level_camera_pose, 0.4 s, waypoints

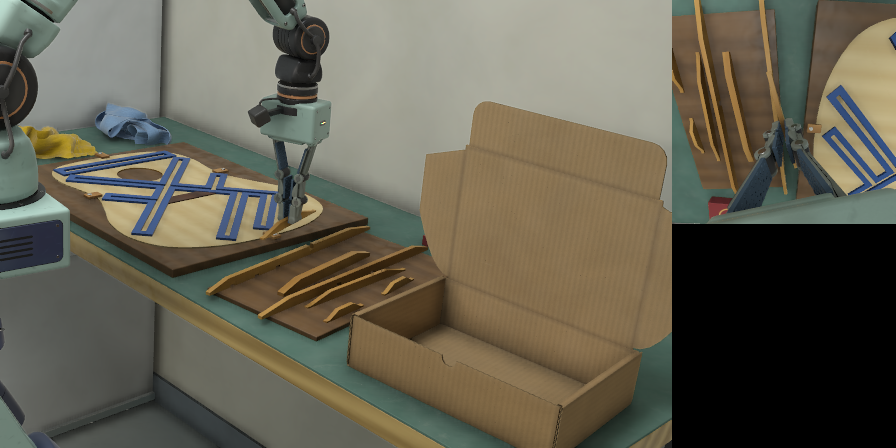R -28 544 1537, 1 100 -1, -89 1 45, 6. Base. Camera 633, 3 34 94, 100 -8 0
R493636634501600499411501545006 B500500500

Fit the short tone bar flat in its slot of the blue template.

R484637669502600500401502513000
